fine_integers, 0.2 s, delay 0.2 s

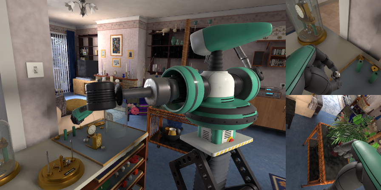R 380 -426 1332, 0 -1 -100, 100 -1 0, 96, tips 15 -12 123, 21 106 124, 4 106 125, -13 107 122, -28 104 102. L 470 548 966, 50 7 -86, 13 -99 0, 8, tips 15 -30 124, 16 -61 126, 7 -45 62, -10 -42 56, -22 -42 51. Base. Camera -447 641 1332, 85 -48 -22, -48 -87 4
37963,-42616,133243,22293,22029,-133,9600,1497,-1205,12306,2111,10565,12424,396,10633,12532,-1253,10668,12163,-2814,10436,10223,47012,54830,96624,-29885,-1960,-8178,775,1535,-3028,12424,1594,-6123,12579,662,-4483,6239,-1039,-4208,5616,-2208,-4199,5074,0,0,0

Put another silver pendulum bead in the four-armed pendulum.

37984,-42619,133236,22291,22026,-128,9600,1492,-1200,12307,2113,10562,12425,393,10631,12533,-1256,10666,12164,-2815,10434,10224,37597,53464,99614,-29698,-3014,-8027,0,1589,-4150,12104,1734,-4933,12158,661,-4486,6233,-1060,-4228,5607,-2168,-4200,5056,12,14,-2
